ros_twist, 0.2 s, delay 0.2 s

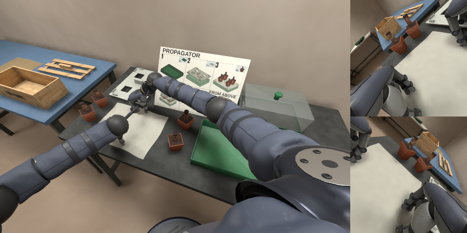R 695 -126 15, 1 4 -100, 67 74 3, 35, tips 16 2 124, 24 51 126, 6 54 126, -10 41 66, -22 39 60. L 572 25 15, 4 0 -100, -87 -50 -3, 36, tips 16 -3 124, 24 -53 125, 6 -54 126, -10 -40 66, -21 -39 60. Base. Head -29 49. Camera 117 -38 591, 58 -31 -75, -48 -88 0

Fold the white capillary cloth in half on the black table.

right_twist: {linear: {x: 0.008, y: 0.009, z: 0.001}, angular: {x: 0.00, y: 0.00, z: 0.00}}
right_gripper: {position: 0.024}
right_thumb: {thumb_x: 0.002, thumb_y: 0.033, thumb_z: 0.000}
right_index: {index_x: -0.005, index_y: 0.001, index_z: 0.001}
right_middle: {middle_x: 0.000, middle_y: 0.006, middle_z: -0.004}
right_ring: {ring_x: 0.000, ring_y: 0.000, ring_z: 0.000}
right_little: {little_x: 0.000, little_y: 0.000, little_z: 0.000}
left_twist: {linear: {x: 0.002, y: 0.006, z: 0.000}, angular: {x: 0.00, y: 0.00, z: 0.00}}
left_gripper: {position: 0.015}
left_thumb: {thumb_x: -0.003, thumb_y: -0.013, thumb_z: 0.005}
left_index: {index_x: 0.001, index_y: -0.006, index_z: 0.005}
left_middle: {middle_x: 0.000, middle_y: -0.004, middle_z: 0.004}
left_ring: {ring_x: 0.000, ring_y: 0.000, ring_z: 0.000}
left_little: {little_x: 0.000, little_y: 0.000, little_z: 0.000}
cmd_vel: {linear: {x: 0.001, y: 0.000}, angular: {z: 0.00}}
head: {pan: 0.00, tilt: 0.00}
